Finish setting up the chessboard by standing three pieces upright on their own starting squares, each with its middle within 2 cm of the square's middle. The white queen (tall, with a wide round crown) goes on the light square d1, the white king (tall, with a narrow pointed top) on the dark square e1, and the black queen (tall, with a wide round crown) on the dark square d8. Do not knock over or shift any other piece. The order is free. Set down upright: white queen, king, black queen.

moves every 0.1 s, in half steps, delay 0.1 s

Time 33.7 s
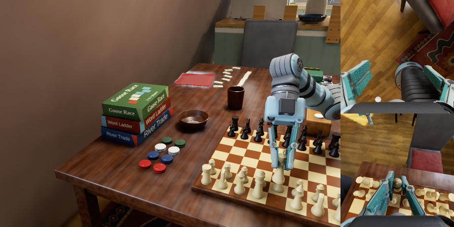C526 R559589377482574436404500527016e616578432 L577604270500600500467500594120e634553290

hold
R500518500
R500536500
R500548500
R500550500
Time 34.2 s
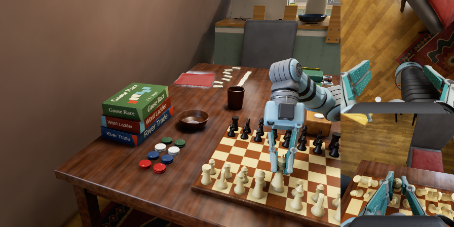C526 R559593377483574436404500526016e618580432 L578604270500600500467500594120e634553290

R500544502
R500532502
R500522502
R502514500
R502508500
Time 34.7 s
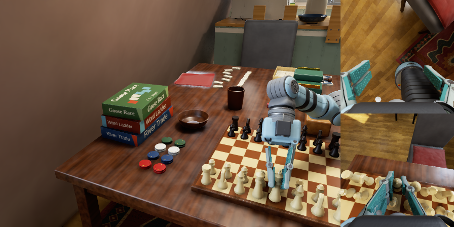C526 R559603377482574436404500527016e622583432 L578604270500600500467500594120e634553290

R500502500
hold
hold
R500502500500500500514
hold
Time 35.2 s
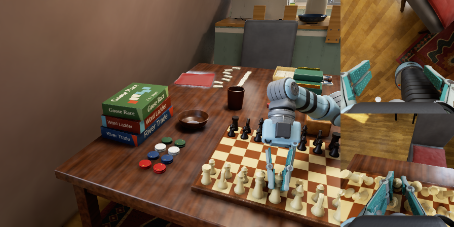C526 R559604377482574435404500527016e622583432 L578604270500600500467500594120e634553290

R500500500
hold
R500494502
R501488504
R502476510
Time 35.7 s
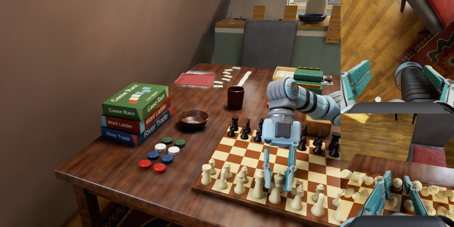C526 R559603377482574436404500527031e622583432 L578604270500600500467500594120e634553290

R503458514
R504440520
R507426523
R508414527
R508410527
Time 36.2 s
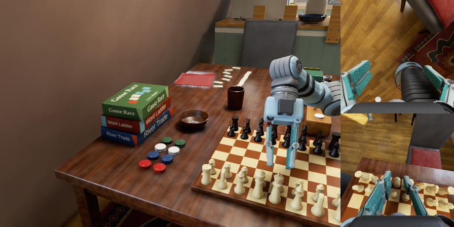C526 R561588382482574436404500527030e619578438 L578604270500600500467500594120e634553290

R508412527
R508416527
R507426523500500498540
R505446515500500498540
R502468510498498498540
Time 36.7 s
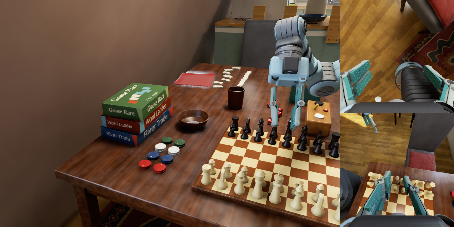C526 R563567389482575436404500528034e612566446 L578604270500600500467500594120e634553290

R501486504498498500540
hold
R500500500500500500500
R500500500
hold
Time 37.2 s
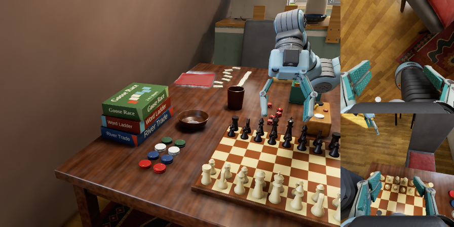C526 R563564390482574435404500527080e611563447 L578604270500600500467500594120e634553290

hold
hold
hold
hold
hold
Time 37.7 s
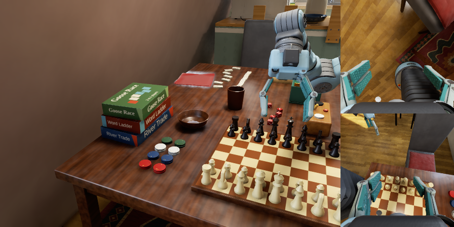C526 R563564390482574435404500527080e611563447 L578604270500600500467500594120e634553290

done
